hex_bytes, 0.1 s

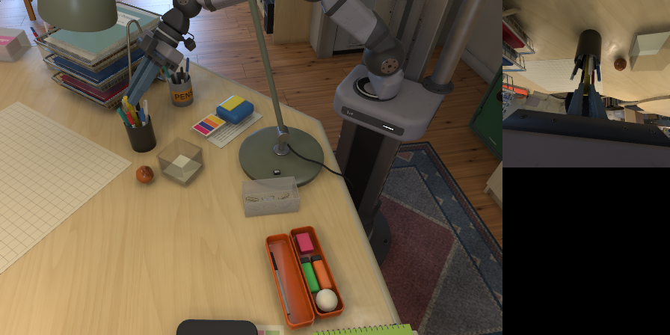R -308 566 773, -56 69 -46, 64 1 -77, 13. Camera 732, 0 73 68, 100 0 0

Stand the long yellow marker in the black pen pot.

80B80180C800800800FF1
